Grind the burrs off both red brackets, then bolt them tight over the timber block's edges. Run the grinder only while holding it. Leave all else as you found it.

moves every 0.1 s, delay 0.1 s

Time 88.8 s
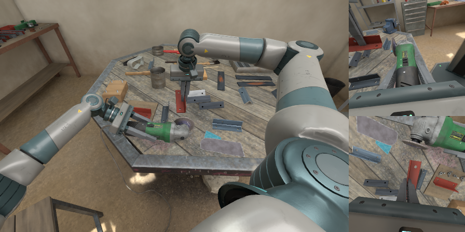C544 R509613393498599512400499495003e592551364 L480625353586551492491500400060e394593277 E461544

hold
hold
hold
hold
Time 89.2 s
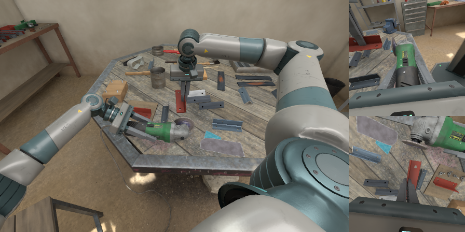C544 R509613393498599512400499495003e592551364 L480625353586551492491500400060e394593277 E461544

hold
hold
hold
hold
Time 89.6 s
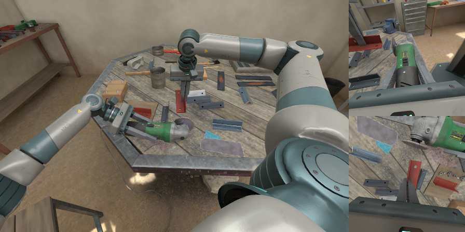C544 R509613393498599512400499495003e592551364 L480625353586551492491500400060e394593277 E461544

hold
hold
R490500502500508501500
R477503507499518502500e475498512
